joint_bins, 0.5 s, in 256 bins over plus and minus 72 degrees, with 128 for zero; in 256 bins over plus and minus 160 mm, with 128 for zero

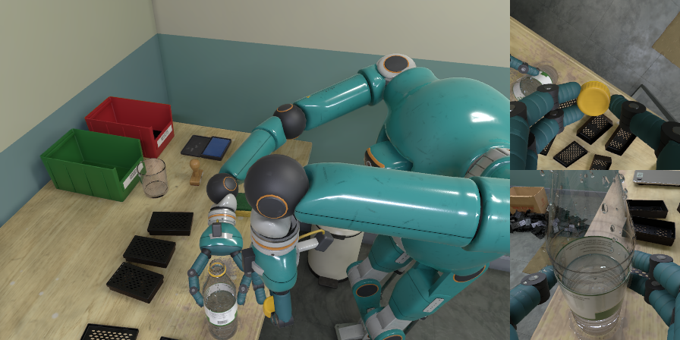R joints 92 11 -64 49 122 -35 33, 581 265 99, 11 91 -40, 99 -12 1, 61, tips 0 -41 145, 12 37 147, -12 36 147. L joints 140 80 -119 79 -59 92 117, 502 391 256, 0 0 -100, -15 99 0, 22, tips 0 20 145, 12 -20 146, -12 -17 146. Torso joints 458. Camera 567 709 778, -10 -77 -63, -99 14 -1

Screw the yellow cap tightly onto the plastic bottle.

128 128 128 129 128 128 129 83 128 139 126 128 118 127 128 120 127 121 97 133 101 138 128 132 15 128 128 128 128 128 128 128 128 128 127
